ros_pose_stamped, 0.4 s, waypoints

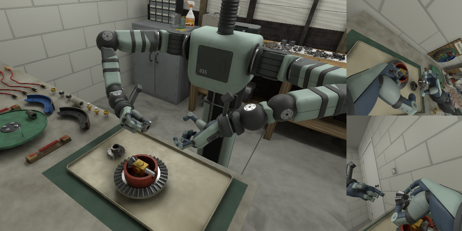R 511 -26 177, -8 96 -26, 89 19 41, 23, tips 14 15 91, 14 62 92, 5 38 53, -8 36 47. L 486 70 204, -3 -100 -10, -79 -4 61, 34, tips 13 -7 93, 13 -72 94, 5 -37 62, -8 -34 56. Base. Camera 916 317 572, -71 -44 -55, -55 83 5
right_pose: {position: {x: 0.5106, y: -0.0256, z: 0.1765}, orientation: {x: -0.398, y: -0.687, z: -0.499, w: 0.348}}
right_gripper: {position: 0.0228}
right_thumb: {thumb_x: 0.0139, thumb_y: 0.0145, thumb_z: 0.0911}
right_index: {index_x: 0.0136, index_y: 0.0618, index_z: 0.0917}
right_middle: {middle_x: 0.0053, middle_y: 0.0381, middle_z: 0.0533}
right_ring: {ring_x: -0.0082, ring_y: 0.0361, ring_z: 0.0470}
left_pose: {position: {x: 0.4860, y: 0.0698, z: 0.2038}, orientation: {x: 0.660, y: -0.336, z: 0.290, w: 0.607}}
left_gripper: {position: 0.0343}
left_thumb: {thumb_x: 0.0129, thumb_y: -0.0072, thumb_z: 0.0927}
left_index: {index_x: 0.0128, index_y: -0.0717, index_z: 0.0940}
left_middle: {middle_x: 0.0051, middle_y: -0.0365, middle_z: 0.0623}
left_ring: {ring_x: -0.0083, ring_y: -0.0339, ring_z: 0.0556}
base: {forward: 0.0000, left: 0.0000, turn_left: 0.000}

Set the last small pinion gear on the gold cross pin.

right_pose: {position: {x: 0.4885, y: -0.0005, z: 0.2012}, orientation: {x: -0.408, y: -0.600, z: -0.565, w: 0.393}}
right_gripper: {position: 0.0076}
right_thumb: {thumb_x: 0.0141, thumb_y: 0.0207, thumb_z: 0.0891}
right_index: {index_x: 0.0147, index_y: 0.0544, index_z: 0.0892}
right_middle: {middle_x: 0.0054, middle_y: 0.0382, middle_z: 0.0532}
right_ring: {ring_x: -0.0082, ring_y: 0.0363, ring_z: 0.0476}
left_pose: {position: {x: 0.4808, y: 0.0524, z: 0.2088}, orientation: {x: 0.639, y: -0.299, z: 0.304, w: 0.640}}
left_gripper: {position: 0.0345}
left_thumb: {thumb_x: 0.0129, thumb_y: -0.0070, thumb_z: 0.0930}
left_index: {index_x: 0.0128, index_y: -0.0718, index_z: 0.0939}
left_middle: {middle_x: 0.0051, middle_y: -0.0365, middle_z: 0.0626}
left_ring: {ring_x: -0.0083, ring_y: -0.0339, ring_z: 0.0559}
base: {forward: -0.0001, left: 0.0000, turn_left: 0.000}
